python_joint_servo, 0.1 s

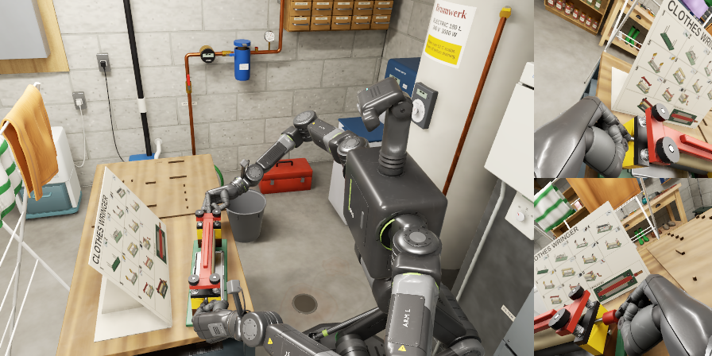R joints 71 76 -92 114 129 7 23, 502 -215 84, 25 90 -36, 96 -27 0, 0, tips 21 44 80, 17 49 125, 6 44 74, -10 40 66, -22 39 60. L joints 86 66 -101 116 45 -18 126, 506 145 82, 12 -90 -42, -93 -26 28, 0, tips 21 -44 80, 17 -46 124, 6 -44 75, -10 -40 66, -23 -39 60. Torso joints 239. Base. Camera 443 807 881, -10 -84 -54, -99 10 3
right.servo_j([1.231, 1.328, -1.599, 1.988, 2.258, 0.117, 0.396])
right.gripper.move(0.000)
right.move_thumb(0.021, 0.044, 0.080)
right.move_index(0.017, 0.049, 0.125)
right.move_middle(0.006, 0.044, 0.074)
right.move_ring(-0.010, 0.040, 0.066)
right.move_little(-0.022, 0.039, 0.060)
left.servo_j([1.508, 1.152, -1.771, 2.020, 0.778, -0.308, 2.194])
left.gripper.move(0.000)
left.move_thumb(0.021, -0.044, 0.080)
left.move_index(0.017, -0.046, 0.124)
left.move_middle(0.006, -0.044, 0.075)
left.move_ring(-0.010, -0.040, 0.066)
left.move_little(-0.023, -0.039, 0.060)
torso.move(0.239)
base.move(0.000, 0.000, 0.000)

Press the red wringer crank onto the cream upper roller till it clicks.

right.servo_j([1.190, 1.318, -1.554, 1.982, 2.221, 0.098, 0.424])
right.move_index(0.017, 0.045, 0.124)
left.servo_j([1.508, 1.142, -1.771, 2.022, 0.781, -0.302, 2.192])
left.move_thumb(0.021, -0.044, 0.081)
left.move_index(0.016, -0.048, 0.125)
left.move_middle(0.006, -0.043, 0.074)
left.move_little(-0.023, -0.039, 0.059)
